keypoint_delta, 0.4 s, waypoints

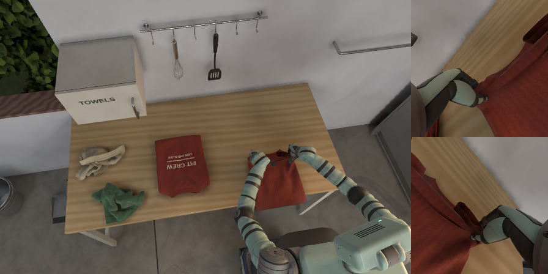R 478 1465 652, 1 100 -9, -16 9 98, 1, tips 12 31 105, 18 44 106, 3 45 106. L 269 1465 619, 1 100 -9, 16 -9 -98, 0, tips 13 -34 104, 18 -45 106, 4 -45 107. Base. Camera 2335, 0 89 46, 100 0 0

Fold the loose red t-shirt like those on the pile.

R500502501499501504501501495t506540476i497473485m502484491 L500503501499499500499499500t505464478i496528484m501516491 B500500500
